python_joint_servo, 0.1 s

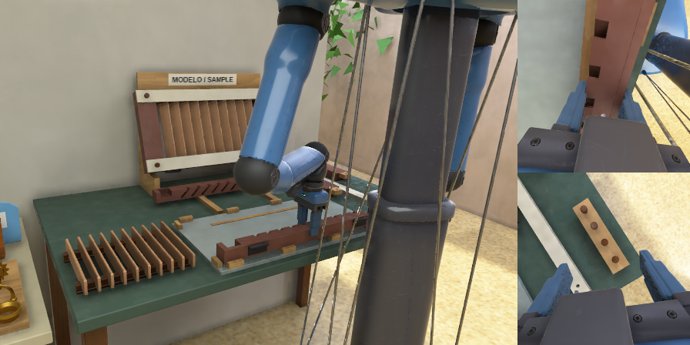R joints 38 -7 128 19 -95 -32, 420 -389 181, 52 0 -85, 0 -100 0, 94. L joints -41 -35 127 0 -93 -26, 187 122 42, 0 0 -100, -92 -38 0, 45. Torso joints 776. Base. Camera -903 494 558, 94 -19 -30, -18 -98 5
right.servo_j([0.661, -0.128, 2.230, 0.328, -1.650, -0.562])
right.gripper.move(0.094)
left.servo_j([-0.716, -0.607, 2.222, 0.001, -1.617, -0.461])
left.gripper.move(0.045)
torso.move(0.776)
base.move(0.000, 0.000, 0.000)

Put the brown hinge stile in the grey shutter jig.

right.servo_j([0.663, -0.127, 2.228, 0.329, -1.650, -0.564])
left.servo_j([-0.721, -0.605, 2.189, 0.000, -1.588, -0.455])
left.gripper.move(0.035)
